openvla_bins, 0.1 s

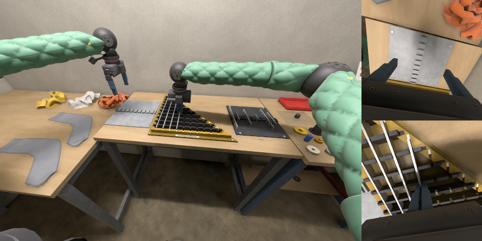R -5 -47 657, 0 78 63, 99 7 -8, 3. L -316 -176 638, 0 78 63, 10 -63 77, 110. Base. Head 6 39. Camera 414, 0 -78 -63

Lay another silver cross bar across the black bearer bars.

128 127 128 128 128 128 35 128 128 129 128 128 128 255 128 128 128 128 128
